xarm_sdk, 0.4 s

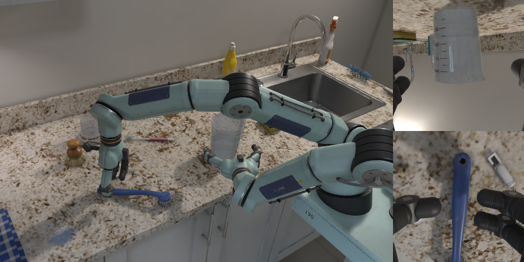R 664 -576 46, -2 -2 -100, -70 -72 3, 40, tips 0 -32 159, 15 31 160, -15 31 160. L 288 -466 110, -49 -83 -26, 86 -50 0, 140, tips 0 82 176, 15 -81 178, -15 -81 178. Camera 1007 270 897, -50 -65 -57, -82 56 8
right.set_servo_cartesian([663.7, -576.2, 46.1, 178.5, -0.2, -44.1])
right.set_gripper_position(222)
right.move_thumb(0.0, -31.7, 158.6)
right.move_index(15.2, 30.6, 160.3)
right.move_middle(-15.2, 30.5, 160.3)
left.set_servo_cartesian([287.8, -465.5, 110.0, -179.7, 75.0, 60.0])
left.set_gripper_position(779)
left.move_thumb(0.0, 81.6, 176.4)
left.move_index(15.2, -80.5, 178.2)
left.move_middle(-15.2, -80.5, 178.2)

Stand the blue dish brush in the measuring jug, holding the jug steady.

right.set_servo_cartesian([663.2, -577.4, 39.1, 178.5, -0.2, -44.1])
right.set_gripper_position(219)
right.move_thumb(0.0, -32.1, 158.4)
right.move_index(15.2, 30.3, 160.2)
right.move_middle(-15.2, 30.3, 160.2)
left.set_servo_cartesian([287.9, -465.4, 110.3, -179.7, 75.0, 60.0])
left.set_gripper_position(781)
left.move_thumb(0.0, 81.5, 176.7)
left.move_index(15.2, -79.8, 178.9)
left.move_middle(-15.2, -79.8, 178.9)
